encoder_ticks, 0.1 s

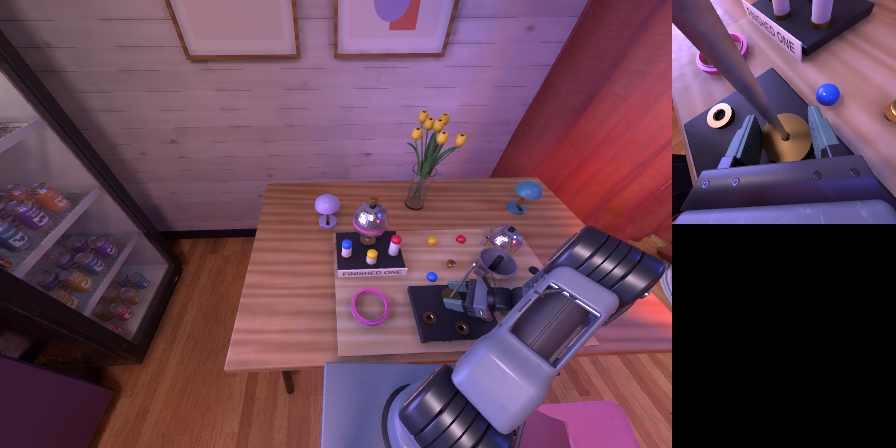R joints 51 55 106 57 69 18, 395 -183 63, 38 78 -50, 90 -44 0, 56. Torso joints 498. Base. Camera 19 168 776, 68 1 -73, 2 -100 0
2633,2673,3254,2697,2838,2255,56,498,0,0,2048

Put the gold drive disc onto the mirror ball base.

2633,2672,3255,2697,2838,2254,71,498,0,0,2048
